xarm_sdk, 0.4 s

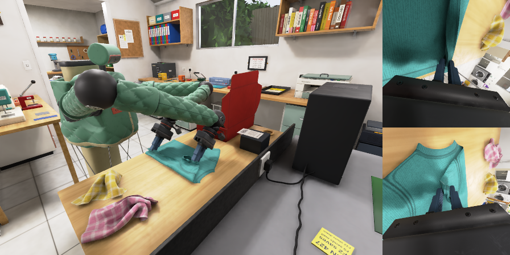R 757 -216 28, -25 -63 -73, -27 -68 68, 18. L 520 -199 27, -25 -63 -74, -27 -69 68, 10. Base. Camera 1003 -838 468, -36 85 -39, 92 38 -2
right.set_servo_cartesian([756.8, -216.0, 28.3, 137.3, 0.0, -21.4])
right.set_gripper_position(142)
left.set_servo_cartesian([520.4, -199.0, 26.5, 137.4, 0.0, -21.4])
left.set_gripper_position(76)
base.move(0.0, 0.0, 0.0)

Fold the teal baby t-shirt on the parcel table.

right.set_servo_cartesian([757.6, -212.9, 29.8, 149.4, -0.1, -21.4])
right.set_gripper_position(199)
left.set_servo_cartesian([522.2, -195.6, 28.5, 149.4, 0.0, -21.4])
left.set_gripper_position(200)
